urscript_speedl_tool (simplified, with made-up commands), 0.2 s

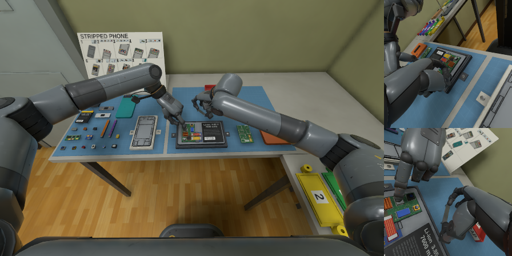R 50 485 479, 1 100 1, -56 0 83, 28, tips 17 16 108, 27 77 109, 6 45 64, -14 43 56. L -84 499 432, -3 100 2, -92 -3 38, 0, tips 35 -77 95, 29 -110 120, 6 -40 65, -13 -38 59. Base. Head 0 52. Camera 1339, 0 78 62, 100 0 0

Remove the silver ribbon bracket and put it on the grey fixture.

right: speedl(in_tool([-0.069, 0.068, 0.059, 0.00, 0.00, -0.69]), a=5)
right: rq_move(222)
right: set_thumb([0.000, 0.000, 0.000])
right: set_index([0.000, 0.000, 0.000])
right: set_middle([0.000, 0.000, 0.000])
right: set_ring([0.000, 0.000, 0.000])
left: speedl(in_tool([0.000, 0.000, 0.000, 0.00, 0.00, 0.00]), a=5)
left: rq_move(255)
left: set_thumb([0.000, 0.000, 0.000])
left: set_index([0.000, 0.000, 0.000])
left: set_middle([0.000, 0.000, 0.000])
left: set_ring([0.000, 0.000, 0.000])
set_base([0.000, 0.000, 0.00])
set_head([0.00, 0.00])
